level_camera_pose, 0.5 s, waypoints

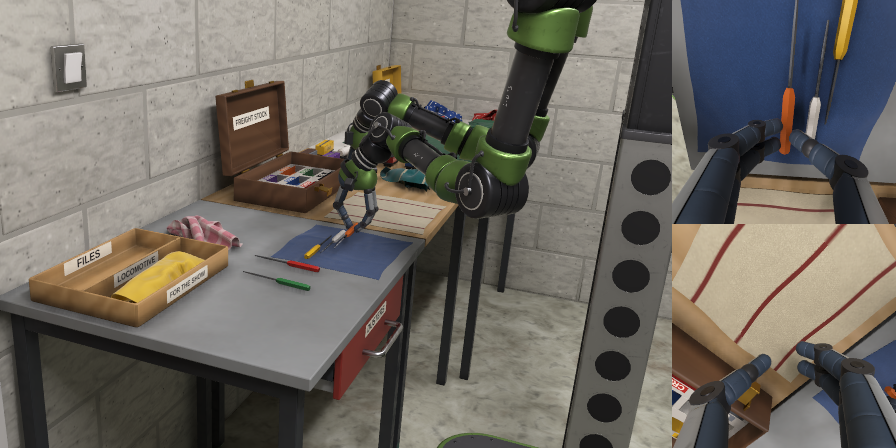R 84 493 1775, 0 100 0, 48 0 -88, 27, tips 0 -23 146, 12 22 147, -12 22 147. L 72 535 1558, 0 100 0, -93 0 37, 7, tips 0 14 146, 12 -10 147, -12 -10 147. Base. Camera 1381, 2 33 94, 100 -5 0
R521623694500600500548500412027t500500500i500500500m500500500 L518634640500600500407500537007t500500500i500500500m500500500 B500500500

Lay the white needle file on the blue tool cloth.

Rm500501500 L519639642500600500407500538000t500494498i500505498m500505498
